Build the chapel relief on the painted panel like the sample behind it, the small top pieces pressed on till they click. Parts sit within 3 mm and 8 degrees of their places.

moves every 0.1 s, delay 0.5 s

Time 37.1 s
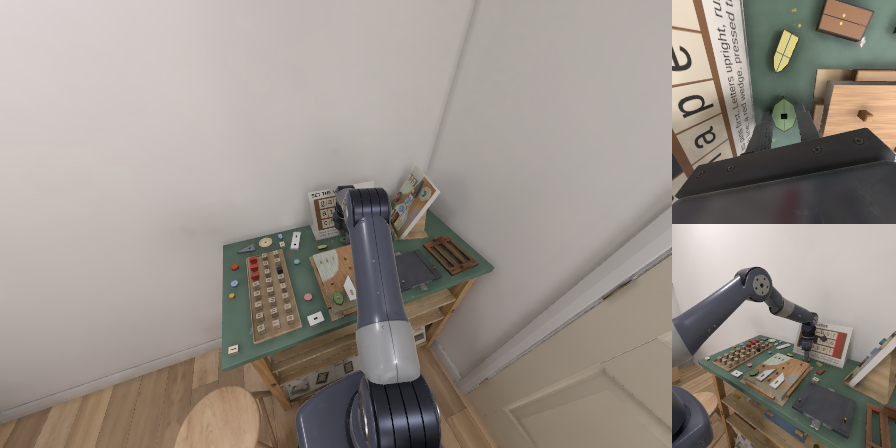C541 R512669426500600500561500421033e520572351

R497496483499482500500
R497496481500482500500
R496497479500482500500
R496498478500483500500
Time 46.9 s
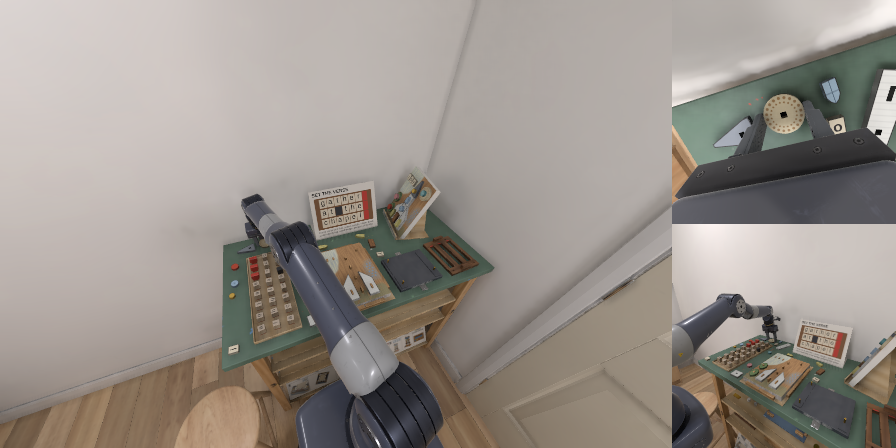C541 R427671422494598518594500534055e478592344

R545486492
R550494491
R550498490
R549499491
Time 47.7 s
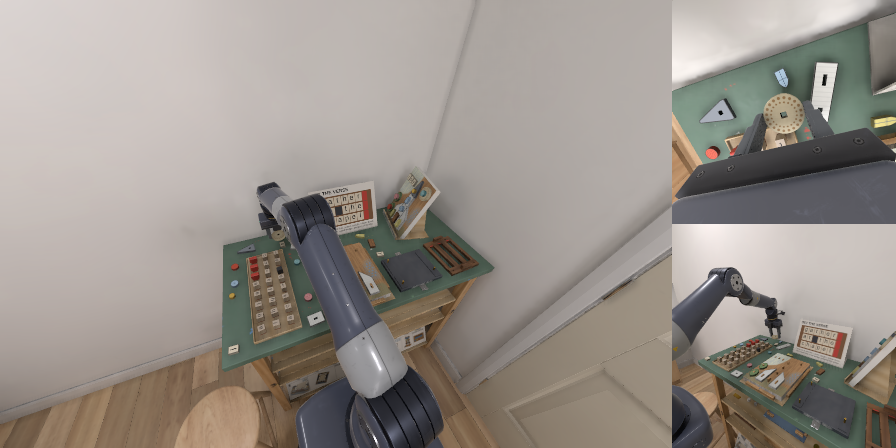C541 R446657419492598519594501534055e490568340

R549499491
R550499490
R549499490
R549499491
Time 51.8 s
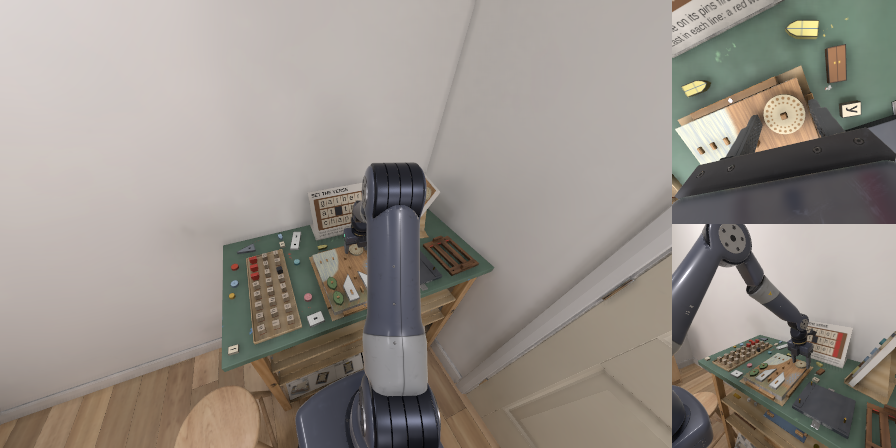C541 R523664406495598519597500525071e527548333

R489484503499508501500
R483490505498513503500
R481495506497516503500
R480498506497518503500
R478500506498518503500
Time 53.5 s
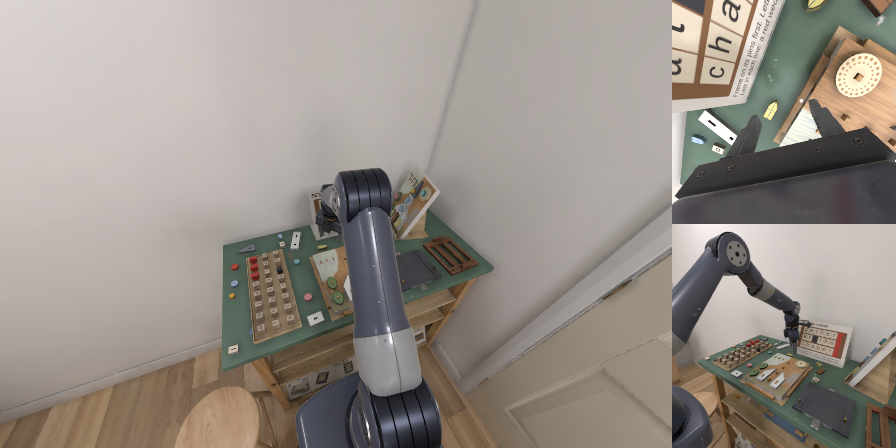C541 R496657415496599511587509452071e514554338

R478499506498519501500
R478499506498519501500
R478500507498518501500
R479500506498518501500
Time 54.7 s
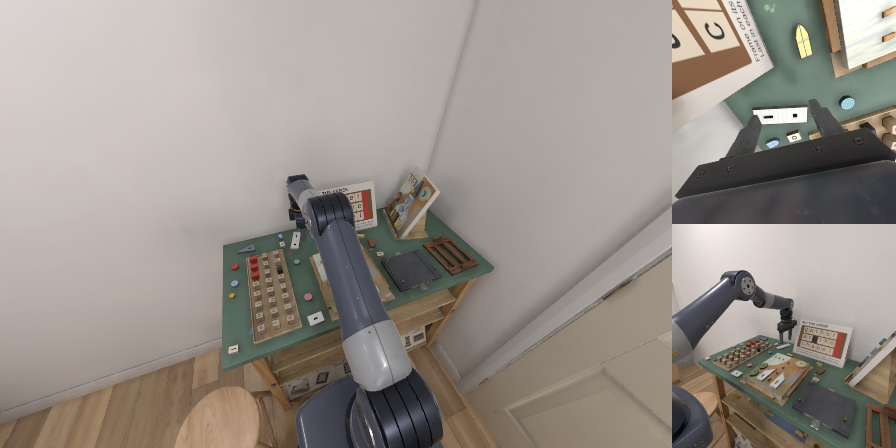C541 R467658424496600501519502402071e499574347

hold
hold
hold
R500499499500500500539
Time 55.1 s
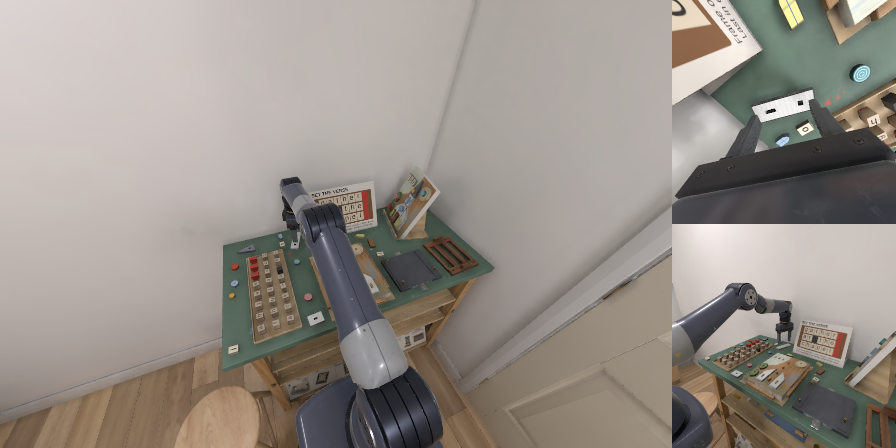C541 R460663426496600499501500400071e495584350

hold
hold
hold
hold
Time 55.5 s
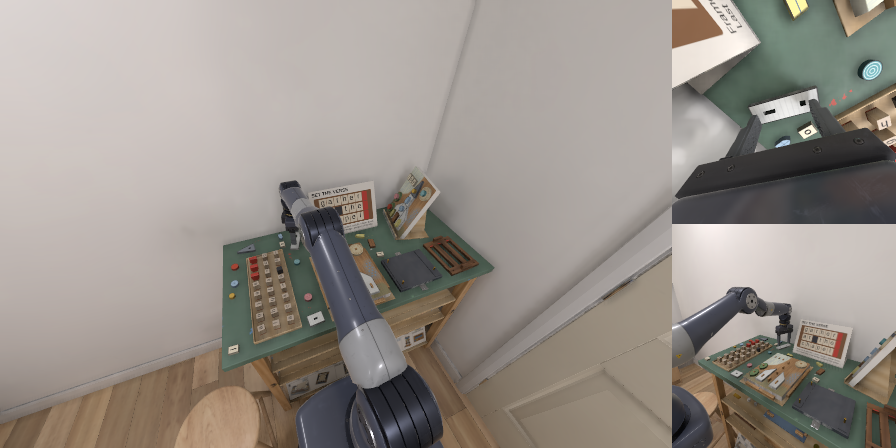C541 R459666426496600500502500400071e495586351

hold
R501500499
R502505499501500498500
R502510498501500496500
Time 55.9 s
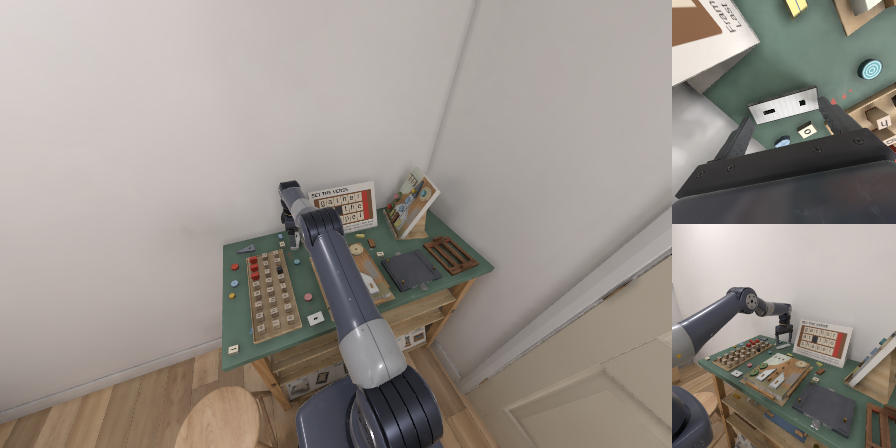C541 R459666426496600500501500400098e494586351

R501512498
R501510499
hold
R501501499
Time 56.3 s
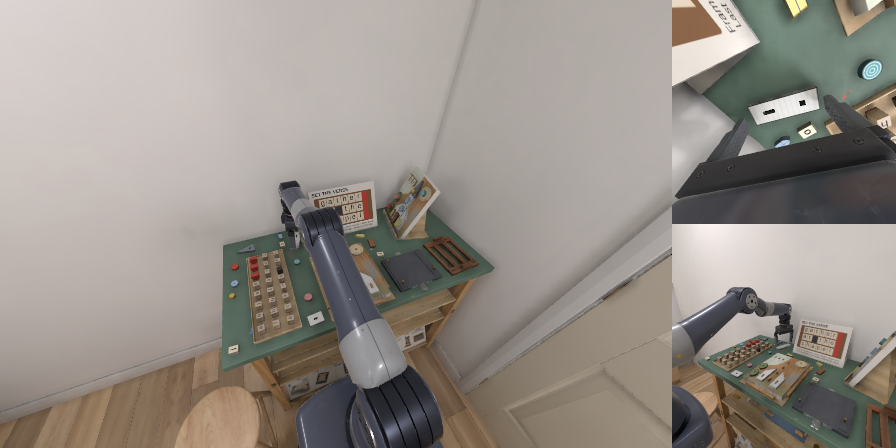C541 R459666426497600500501500400110e494586351

hold
hold
R501499500500500500460
R501499500500500500460
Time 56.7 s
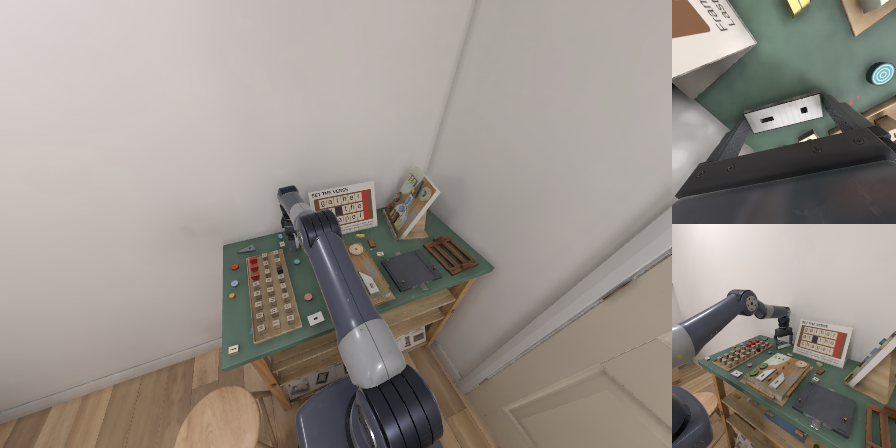C541 R459671425500600500502500400110e493588351

R501499499500501500460
R501499499500501500490
R501497499500500500490
R501490499500499500490
R501480498
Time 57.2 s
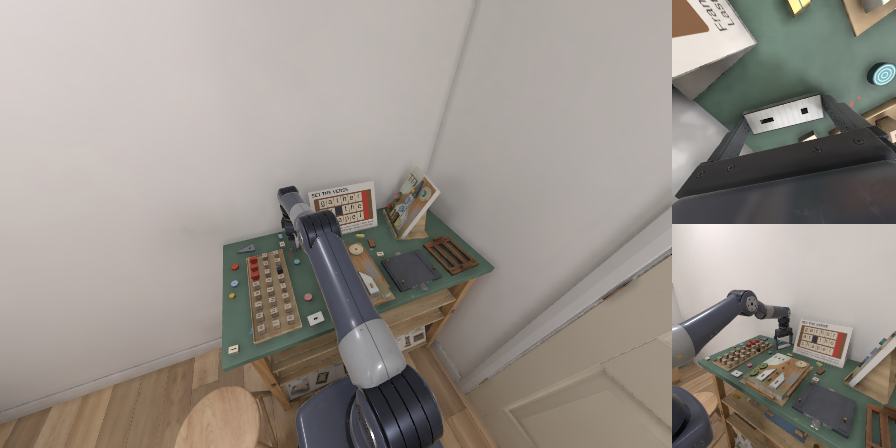C541 R459671426500600500502500400104e493588351

R507473493500499500500
R513471488500497500500
R513477489500491500500
R509490491499485500500
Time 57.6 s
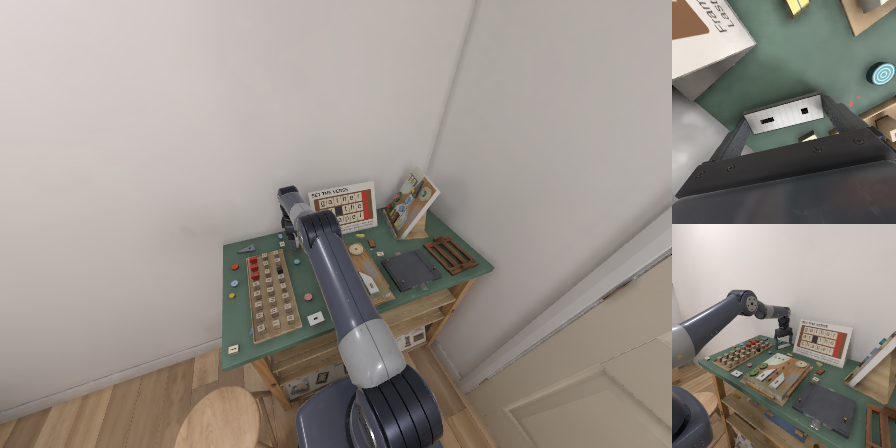C541 R459671425500600500501500400104e493588351

R508496493499482500500
R508496492500482500500
R509496491500482500500
R510497491500482500500
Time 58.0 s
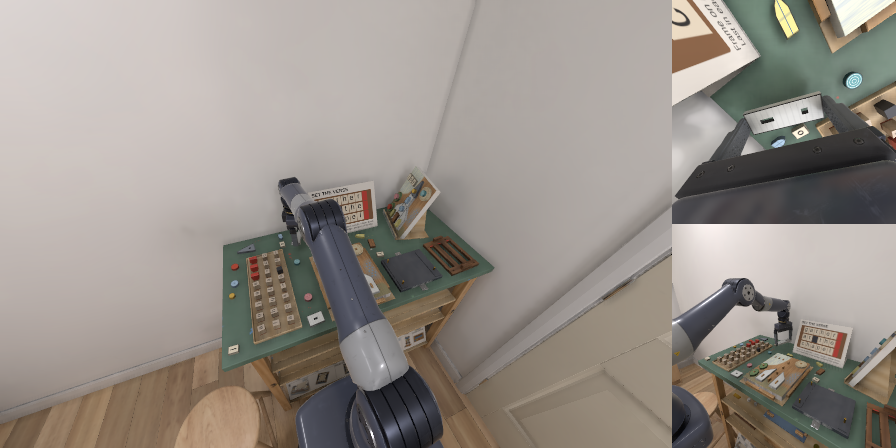C541 R463659423500600501505501400104e495578348

R510498491500482500500
R511498490500481500500
R512498489500481500500
R512498488500482500500
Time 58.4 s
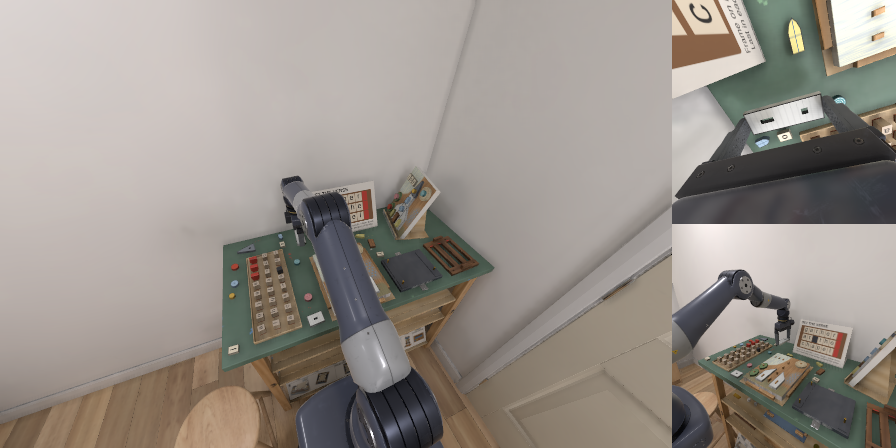C541 R466658419500600500532500405104e497572346

R512499489500482500500
R512499488500481500500
R512499488499482500500
R513499488499482500500
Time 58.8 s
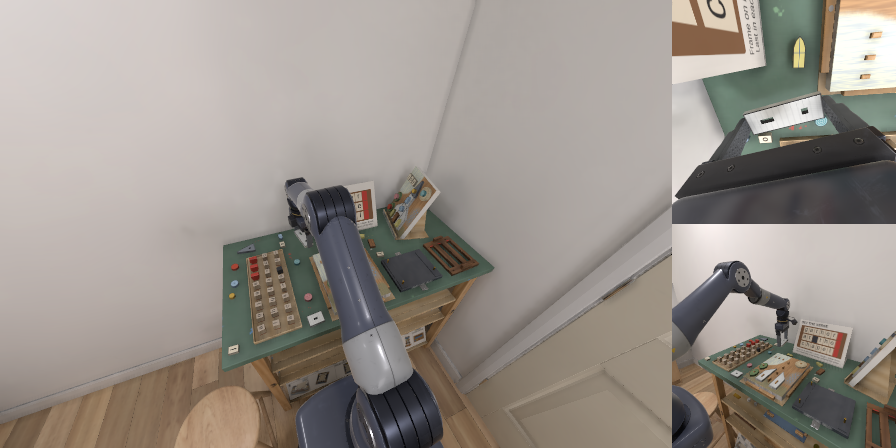C541 R470657415500600500558500418104e500566343

R513499488500482500500
R512499488500482500500
R512499488500482500500
R512500489500481500500
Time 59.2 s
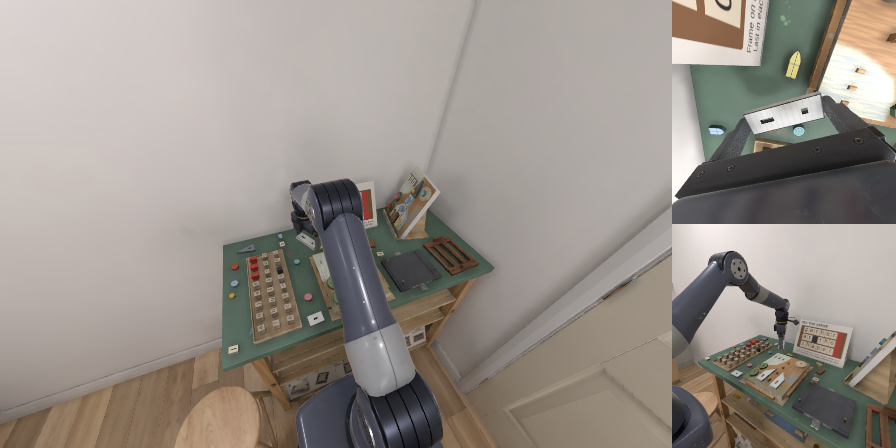C541 R475657410500600500578500438104e503560340

R513499488500481500500
R513499488500482500500
R513499488500482500500
R512499488500481500500
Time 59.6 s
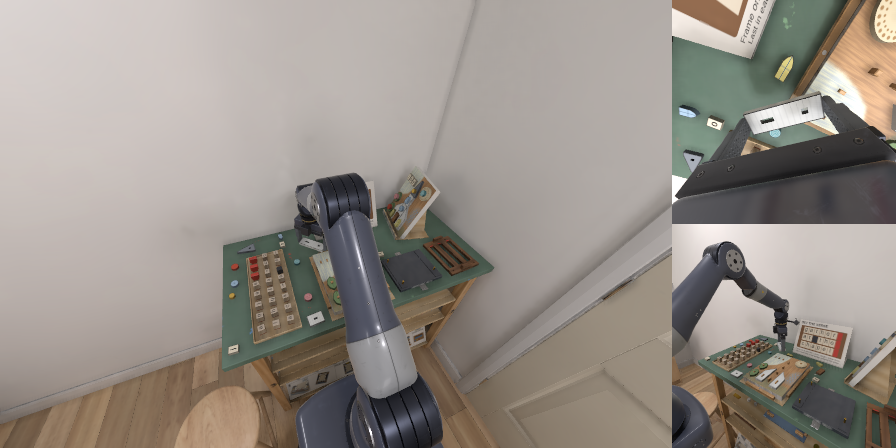C541 R480657405500600500592500462104e505556337

R512499488500482500500
R513499488500482500500
R513499489500482500500
R512499488500482500500
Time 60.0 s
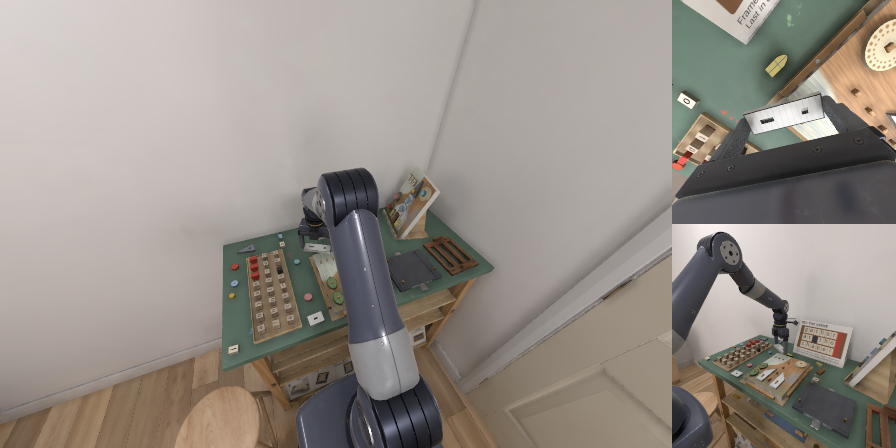C541 R486657401500600500599500489104e508552334

R512499488500482500500
R512500488500482500500
R512499488500482500500
R512499488500481499500
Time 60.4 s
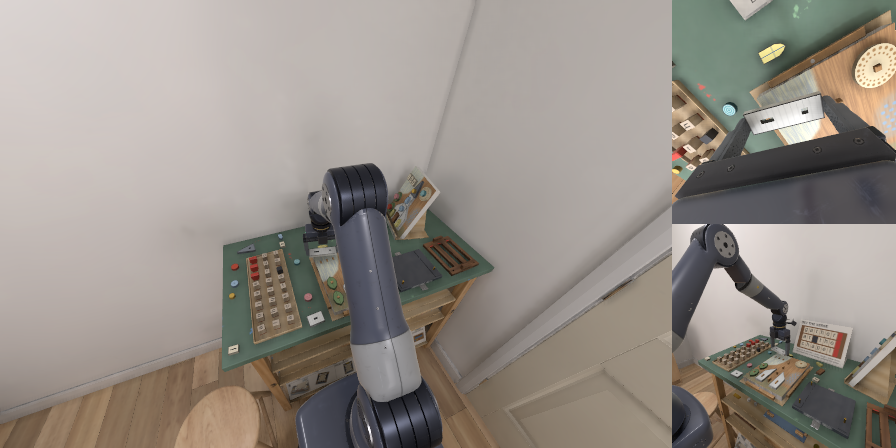C541 R491657396500600500598500518104e511548331

R513499489500481499500
R512500489499482500500
R512500488499482500500
R512499488500482500500
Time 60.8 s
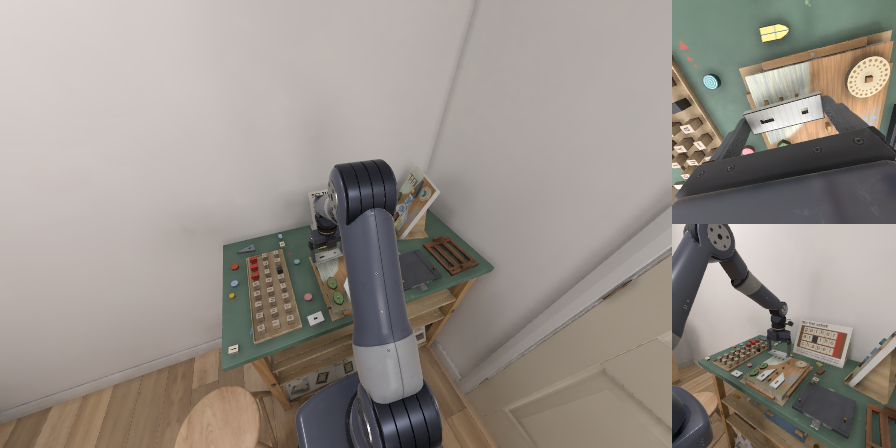C541 R496657391499600500590500544104e514545328

R513499488500482500500
R512499488500482500500
R512499488500481500500
R512500488500481500500
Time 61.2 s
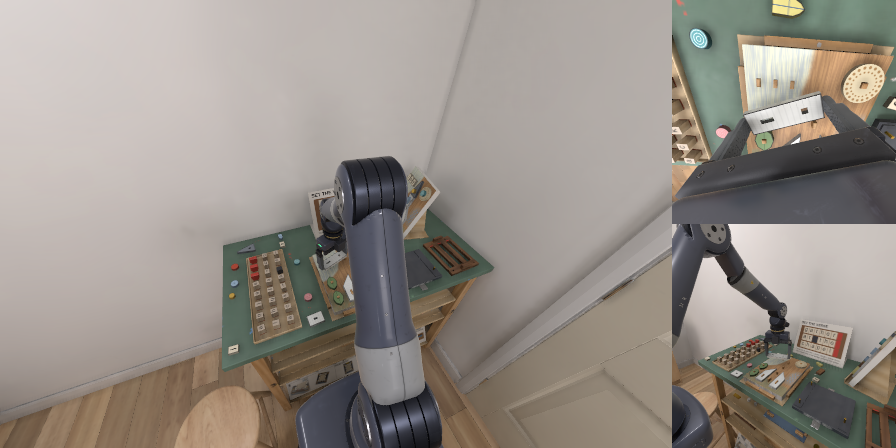C541 R501657386500600499573500568104e516542325

R513500489500482500500
R513499489500482500500
R512499489500482500500
R511500488500481500500
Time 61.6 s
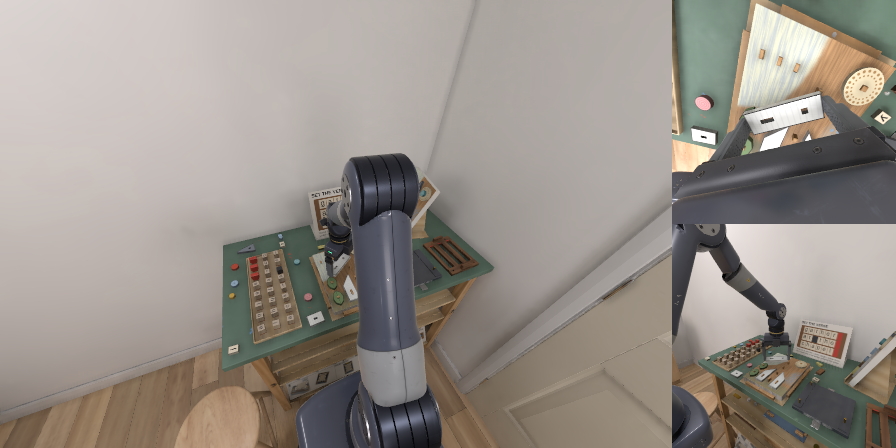C541 R506657381500600500551500586104e518540322

R511500489500481500500
R511500490500482500500
R510500491500482500500
R509500492500482500500
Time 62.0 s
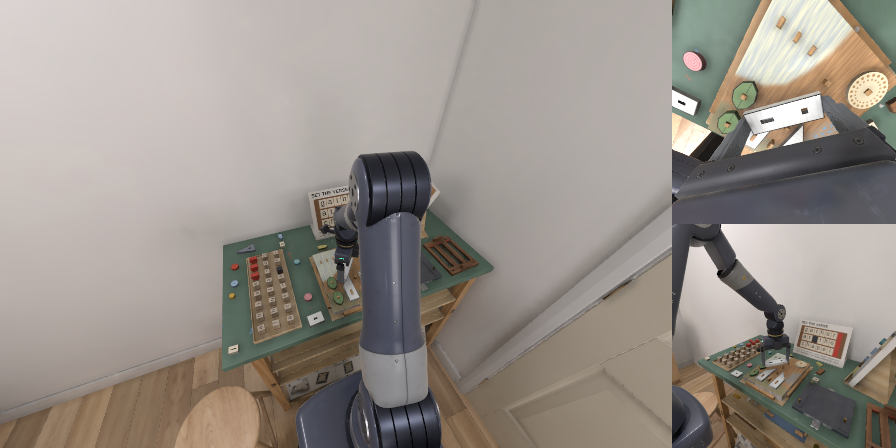C541 R512657376500600500525500597104e521537319

R508501492500482500500
R508501492500483500500
R510504490500486500500
R512507488500492500500
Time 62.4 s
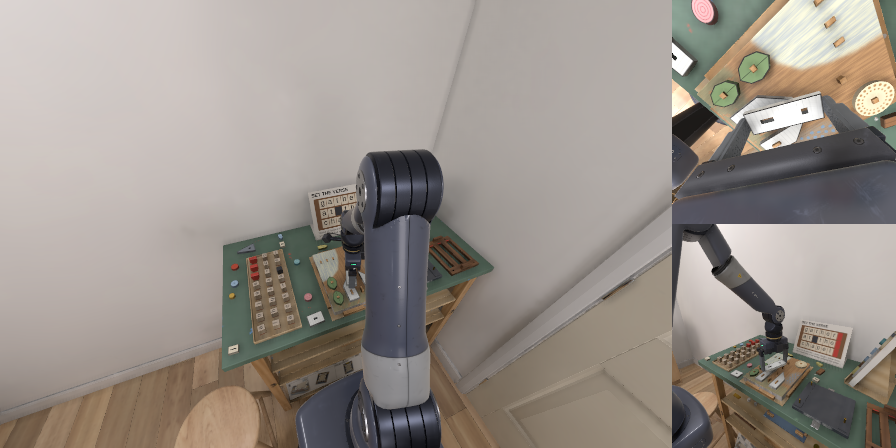C541 R516657372500600500497500600104e523536316

R509506492
R503502497500499499500
hold
hold
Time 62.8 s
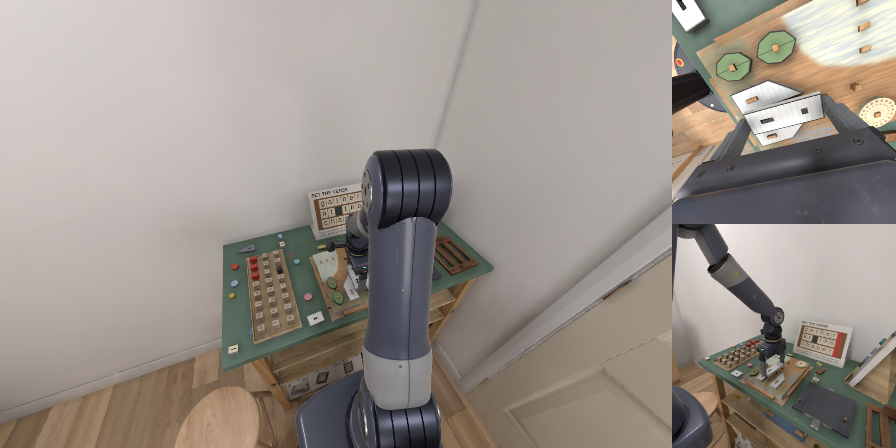C541 R520658368500600500470500595104e525534314

R500502500
R500504499
R500504499
R501504499
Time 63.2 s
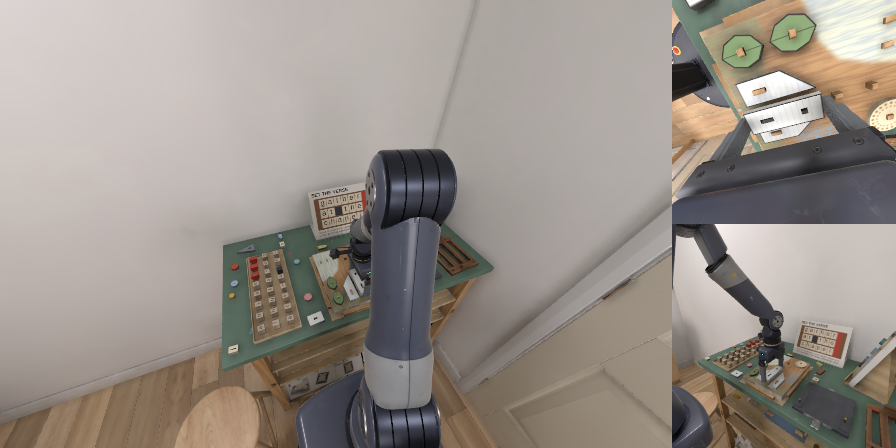C541 R523660366501600500465500594104e526534314

hold
R500501500500500501500
hold
hold
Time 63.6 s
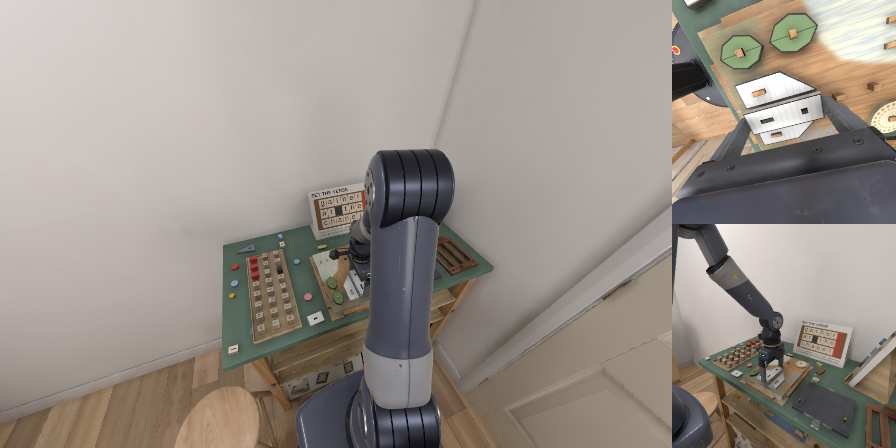C541 R523661366501600500465500594104e526535314

R501503499
R501506499
R500506500
R500504500
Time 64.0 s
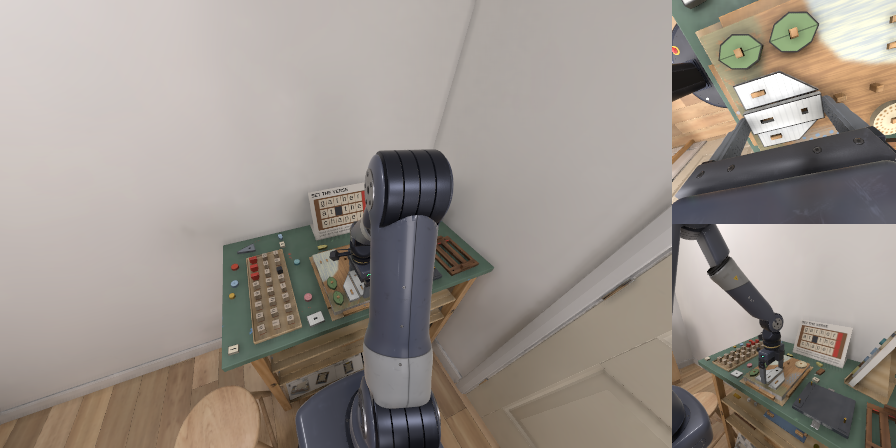C541 R523662366500600500465500594104e526535315

R500502500
hold
hold
R500500499500500500510
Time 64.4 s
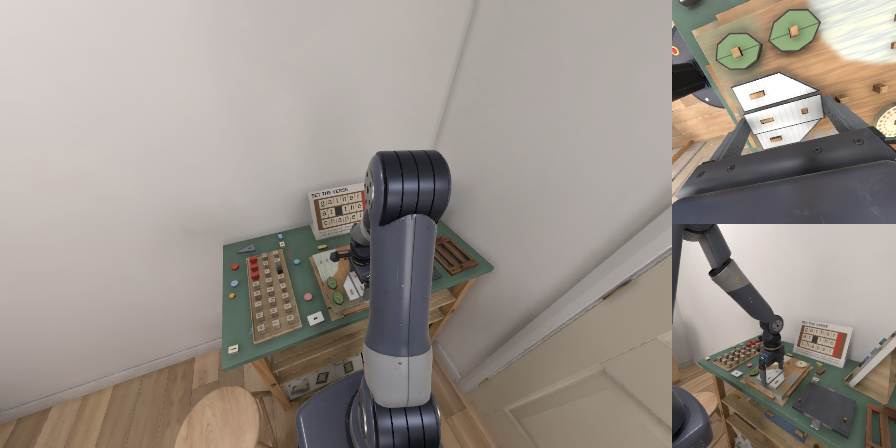C541 R523664366500600500465500594104e526536316

hold
hold
hold
R501495500
R501486500
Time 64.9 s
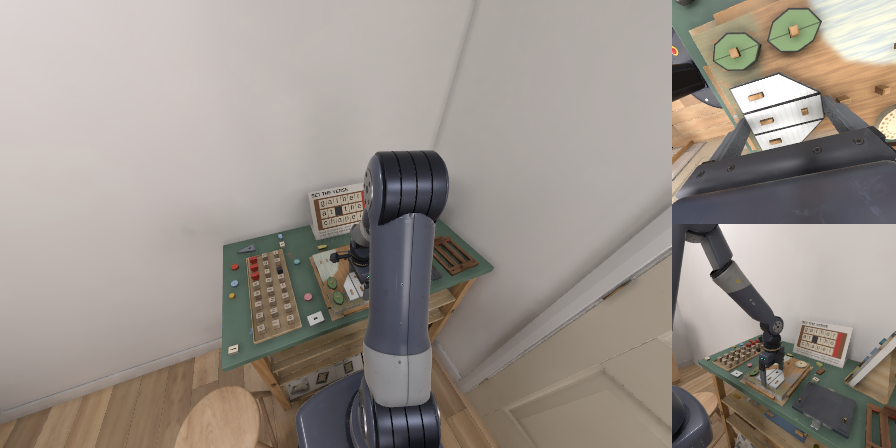C541 R523665366500600500465500594104e526536317

R495481502500497500500
R484482506501493500500
R472488510502488501500
R464495514503485501500
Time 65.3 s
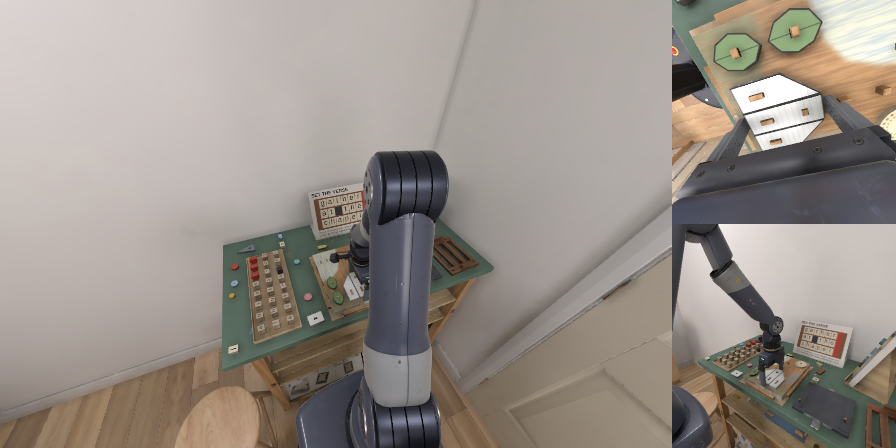C541 R523665366500600500465500594110e526536317

R460499516503483501500
R460500516503482501500
R459500516504482502500
R459500516504483501500
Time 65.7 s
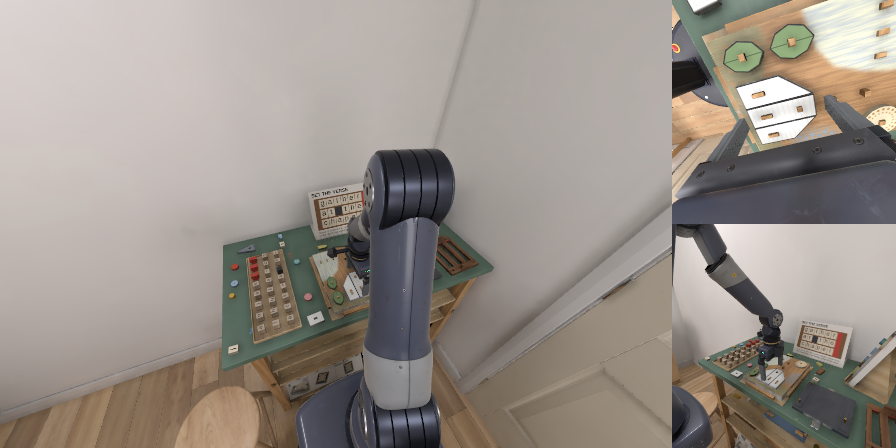C541 R519658367500600500461500592110e525534313

R459499517504483501500
R460499516504483501500
R459499516504482500500
R459499516504482500500
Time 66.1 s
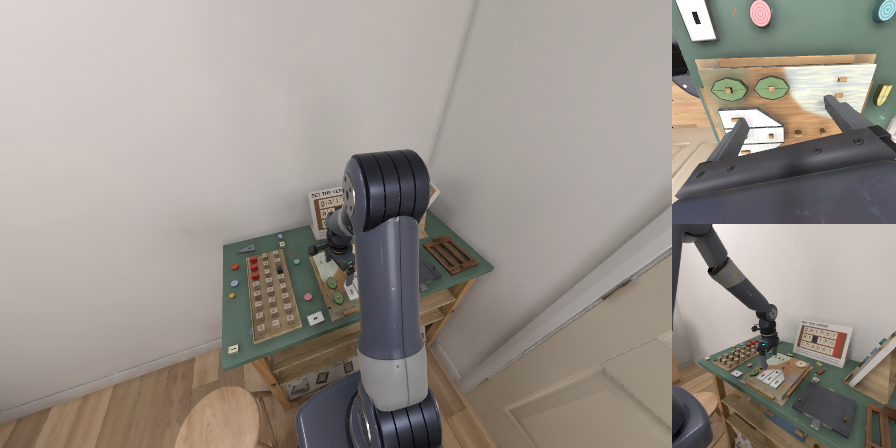C541 R503657374498600504439496579110e518536315

R459499517504483500500
R460499516504483500500
R460499516505483500500
R460499516505483500500
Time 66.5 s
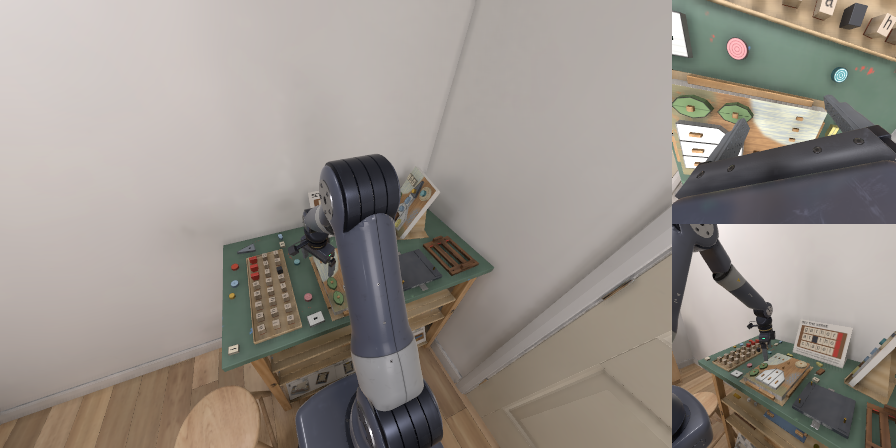C541 R484657381496599509420491560110e510539319

R459499516505482499500
R460499516505483499500
R459499516505483499500
R460499516505483499500
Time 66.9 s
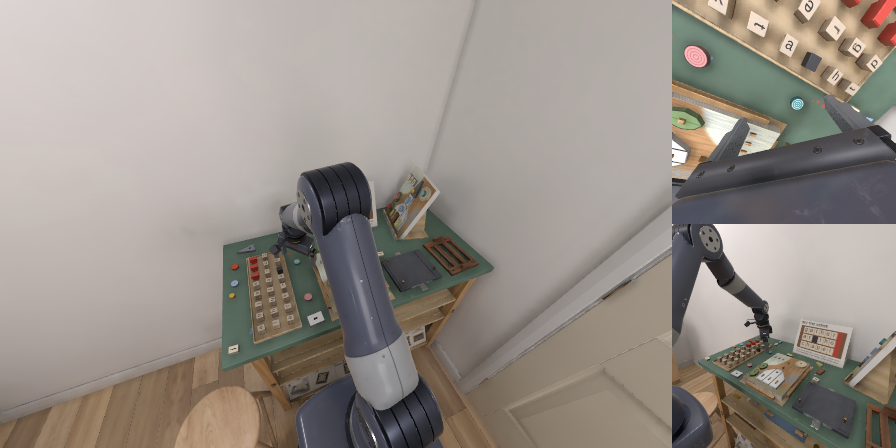C541 R466657389494599513407489536110e501545323

R460499516505483498500
R460499516505483498500
R460499516505483498500
R462499515506484498500
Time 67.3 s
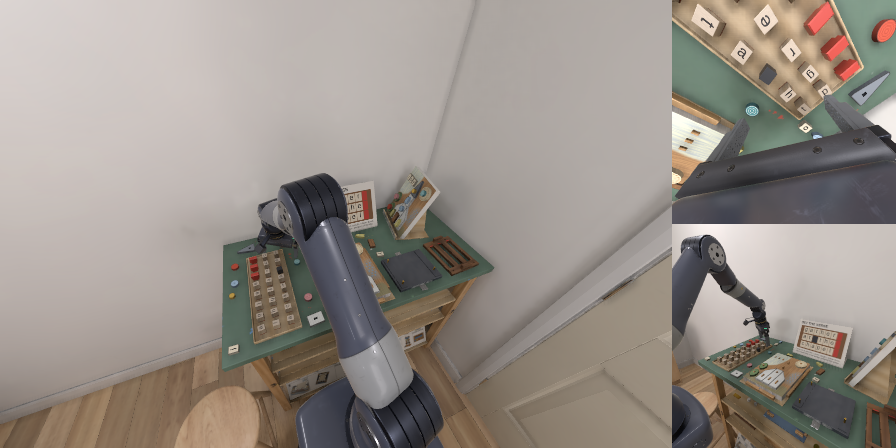C541 R448657396491598518401489509110e493552327

R465502514506484498500
R471506512505485498500
R477513510504488499500
R484520507
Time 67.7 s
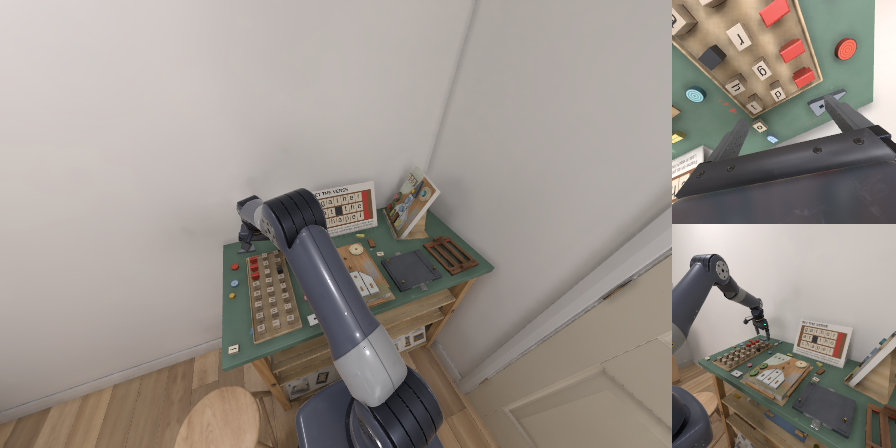C541 R430657403489597522402493482110e483562330

R491519503
R496509501
hold
hold
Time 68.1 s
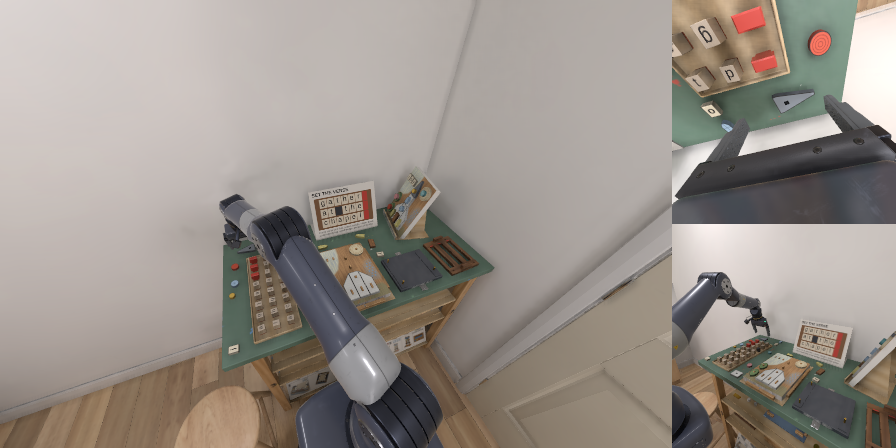C541 R414658410487595527409499459110e475575334

R502499499500500500500
hold
hold
R502498500
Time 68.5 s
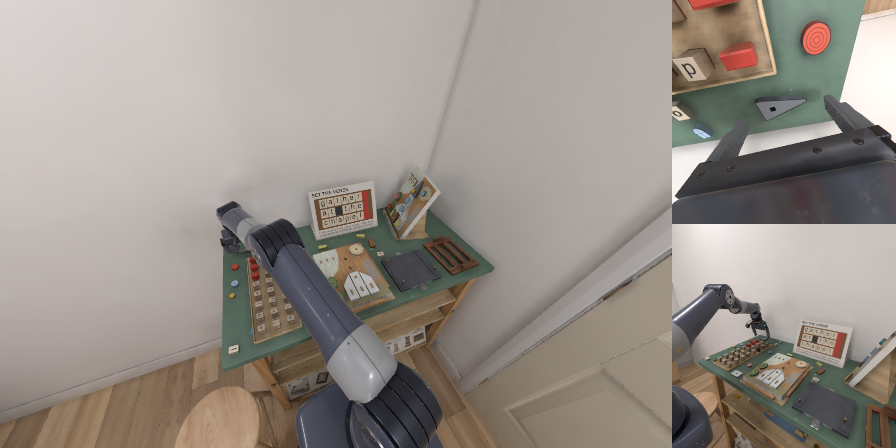C541 R409666412486595528411500454110e472583336

hold
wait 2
R501504499500500500472
R501510498
R501512498
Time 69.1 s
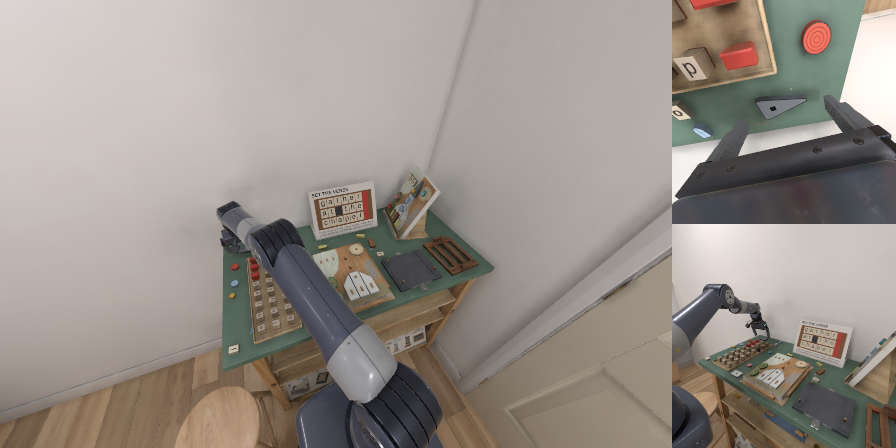C541 R409665412486595528411500454110e472583336

R501510499
hold
hold
hold
hold
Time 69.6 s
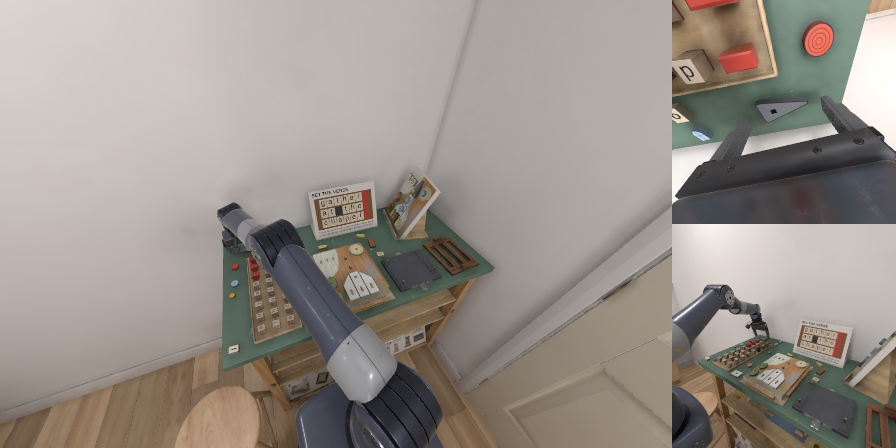C541 R409668411486595528411500454098e472584336

R501499499500500500460
R501499499500500500460
R501499500500500500460
R502499500500500500460
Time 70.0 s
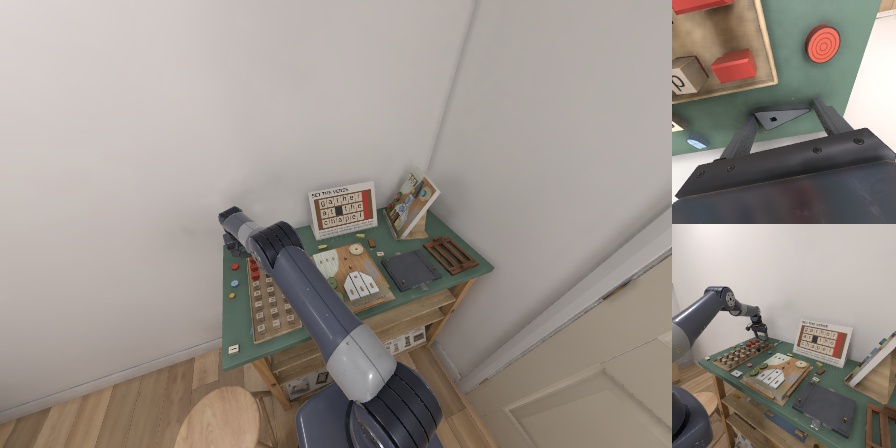C541 R409671411486595528411500454082e471585336

R502498500500500500490
R501490499500500500490
R502480499500500501490
R510472498
R520470497500503500500
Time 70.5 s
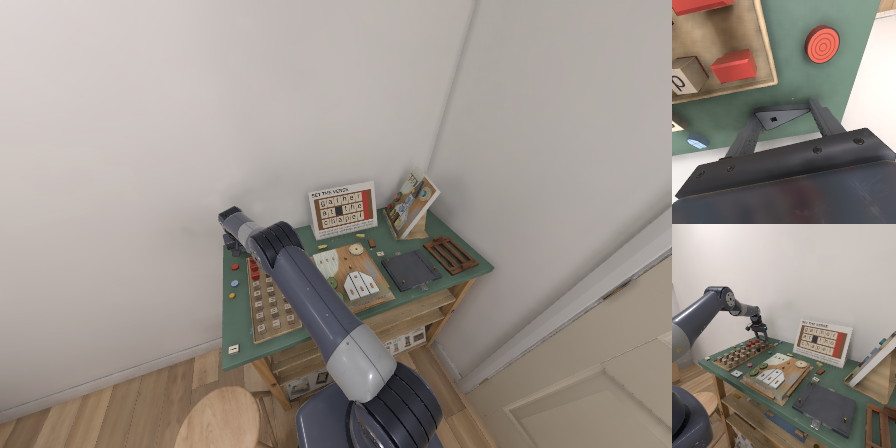C541 R409671411486595528411500454071e471586336

R524477497500509500500
R526488497500515500500
R529494497500517499500
R532496497500518499500
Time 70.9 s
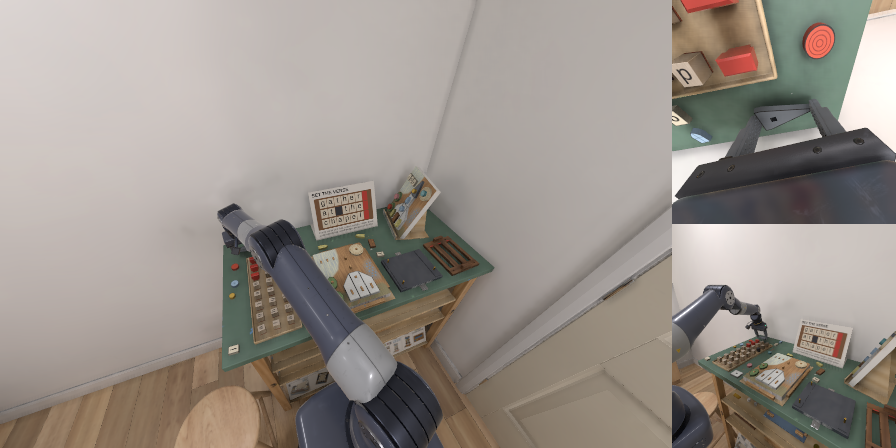C541 R409666411486595528411500454071e472583335

R535497496500518500500
R538498495500518500500
R538499495500518500500
R538500496500518500500
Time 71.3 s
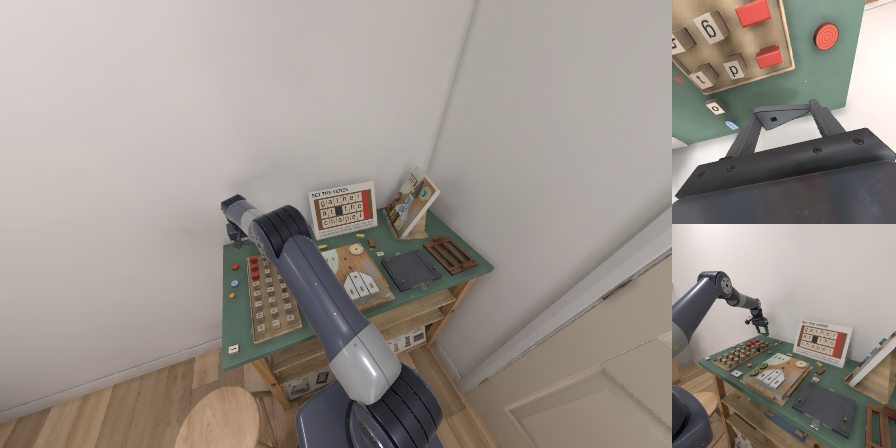C541 R419657410489595529406499466071e477571333

R539499495500517499500
R538499495500517499500
R538499495500518500500
R538499495500518500500
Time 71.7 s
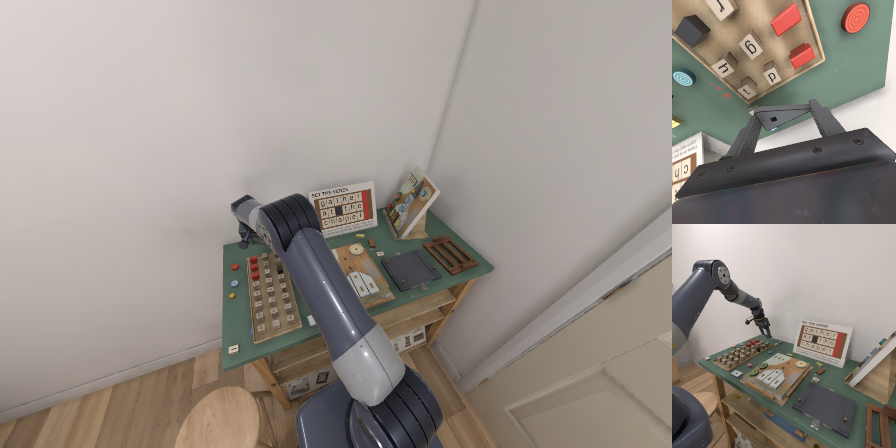C541 R433656409497595531400500493071e483563331

R538499494500517500500
R538499494499518500500
R537499495499518500500
R538499494500517499500
